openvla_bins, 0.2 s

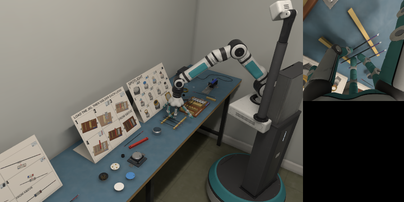R 156 101 1827, -8 89 45, -59 32 -74, 18, tips 0 -16 146, 116 -38 125, 11 15 147, -10 13 146, -109 -35 131. Base. Camera 1105, 1 -84 -53

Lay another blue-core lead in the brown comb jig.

128 139 135 127 126 128 29 128 128 128 128 128 128 128 128 128 128 128 128 128 128 128 128 128 128
